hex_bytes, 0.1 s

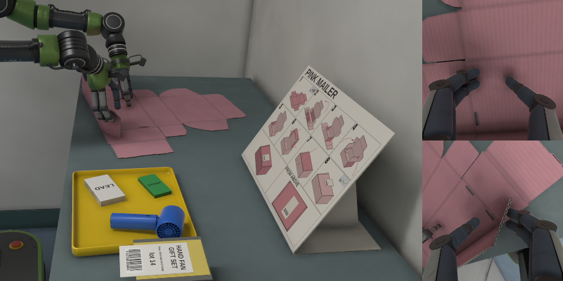R -235 511 1234, 27 95 18, -22 24 -95, 45, tips 0 -31 146, 12 32 147, -12 30 147. L -231 563 1478, 20 98 8, 22 4 -98, 44, tips 0 31 145, 12 -30 146, -12 -30 146. Base. Camera 584, 4 43 90, 100 -9 0

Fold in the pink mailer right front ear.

80C7A783B8647B673BA5B800800800800800800800800800800800800800800800817800800800800800800800800800800800800
